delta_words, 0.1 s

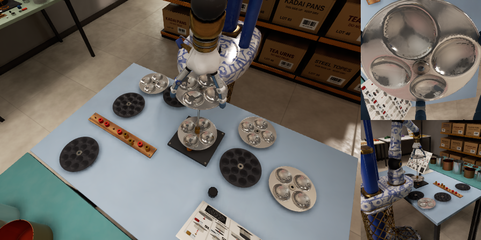R 50 417 410, 0 100 1, 97 0 23, 142, tips 0 -86 143, 75 43 143, -73 42 144. Base. Camera 1515, -2 82 58, 100 3 0

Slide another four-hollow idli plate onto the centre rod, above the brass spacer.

R left 1 down 4 tipaway 0 close 2t500505502i492495503m507497503 B500500500
